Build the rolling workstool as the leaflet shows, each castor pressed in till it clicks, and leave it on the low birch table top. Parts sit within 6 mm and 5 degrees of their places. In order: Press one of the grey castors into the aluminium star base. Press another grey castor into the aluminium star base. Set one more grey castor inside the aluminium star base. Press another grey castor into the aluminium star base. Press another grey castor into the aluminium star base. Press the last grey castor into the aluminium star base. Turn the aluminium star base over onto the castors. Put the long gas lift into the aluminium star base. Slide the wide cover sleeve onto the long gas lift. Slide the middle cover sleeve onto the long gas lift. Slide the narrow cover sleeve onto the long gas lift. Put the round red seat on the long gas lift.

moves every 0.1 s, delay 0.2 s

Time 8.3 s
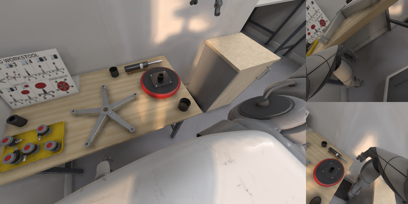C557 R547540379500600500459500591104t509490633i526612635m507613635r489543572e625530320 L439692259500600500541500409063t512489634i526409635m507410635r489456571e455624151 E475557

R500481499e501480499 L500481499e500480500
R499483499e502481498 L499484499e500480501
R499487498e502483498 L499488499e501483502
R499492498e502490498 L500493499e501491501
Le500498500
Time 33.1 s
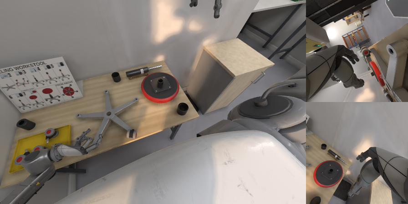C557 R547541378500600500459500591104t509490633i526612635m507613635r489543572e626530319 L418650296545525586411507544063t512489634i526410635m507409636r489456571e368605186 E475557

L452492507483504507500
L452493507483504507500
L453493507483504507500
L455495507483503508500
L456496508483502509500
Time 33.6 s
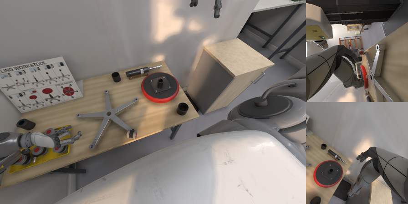C557 R547541378500600500459500591104t509490633i526612635m507613635r489543572e626530319 L392647300547555569414511549063t512489634i526410635m507409636r489456571e354587201 E475557

L457497507483502509500
L459499507483502510500
L462500507484502511500
L465501507484501511500
L467503506484500511500
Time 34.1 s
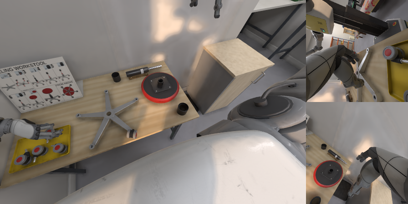C557 R547541378500600500459500591104t509490633i526612635m507613635r489543572e626530319 L367647303537581545414513549063t512489634i526410635m507409636r489456571e350577219 E475557

L471504506484500512500
L474505506484500512500
L478507506485500513500
L482509505486499513500
L485513504487499512500
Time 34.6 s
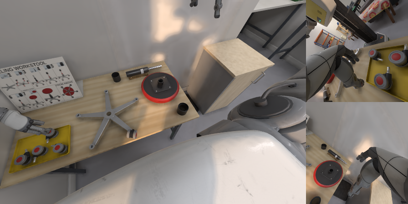C557 R547541378500600500459500591104t509490633i526612635m507613635r489543572e626530319 L349649305519596519411508545063t512489634i526410635m507409636r489456571e351573238 E475557

L488516503488500511500
L493512502492500508500
hold
L501502499
hold
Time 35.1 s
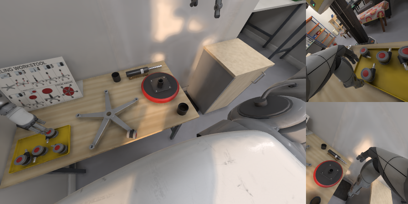C557 R547541378500600500459500591104t509490633i526612635m507613635r489543572e626530318 L341655307501600500410501543063t512489634i526410635m507409636r489456571e357574253 E475557

hold
hold
hold
hold
L502499498
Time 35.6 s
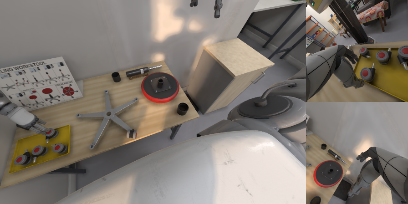C557 R547541378500600500459500591104t509490633i526612635m507613635r489543572e626530318 L341655307501600500410500543063t512489634i526410635m507409636r489456571e357574254 E475557

L502499498
hold
hold
L501516499500498501500
L500531498500496501500t500498500i500502500m500502500
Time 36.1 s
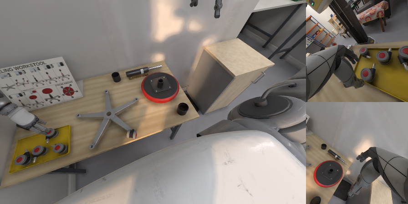C557 R547541378500600500459500591104t509490633i526612635m507613635r489543572e626530318 L342655307501600500410500543063t512489634i526410635m507409636r489456571e357574253 E475557

L500534498t501495500i500505500m500505500
L500527499i500505500
L501516499t501495500i500505500m500505499
L501504499500499501500t501496500i500505500m500506499
Lt501496500i500505500m500505500
